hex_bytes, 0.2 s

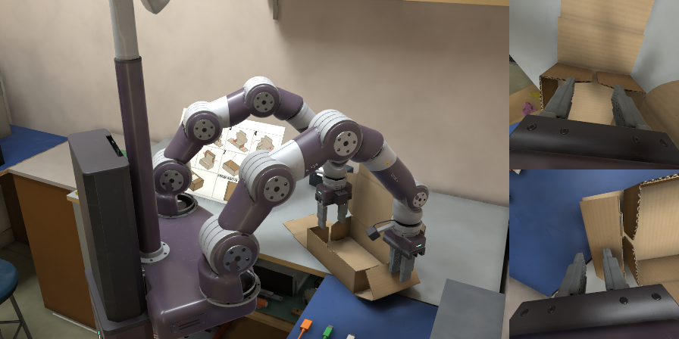R 356 782 1021, 1 100 -1, -44 1 90, 28. L 222 790 1277, 0 100 1, 90 0 44, 59. Camera 874, 0 44 90, 100 1 0

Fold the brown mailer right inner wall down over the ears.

7FC91677A7F87F87FF9818018008008008008005DA
